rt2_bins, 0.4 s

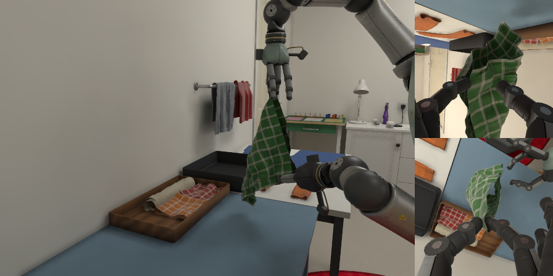R 497 -20 413, 1 0 -100, -51 86 -1, 0, tips 0 -10 146, 23 78 145, 0 7 148, -23 78 145. L 419 49 176, 63 -70 -35, 74 67 0, 32, tips 0 26 145, 23 -101 131, 0 -24 147, -23 -98 133. Camera 283 869 448, 43 -88 -19, -90 -44 0

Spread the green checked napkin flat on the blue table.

0 128 128 128 128 128 128 255 128 128 128 128 128 128 128 128 128 128 128 128 133 112 132 128 128 128 190 128 128 128 128 128 128 128 128 128 128 128 128
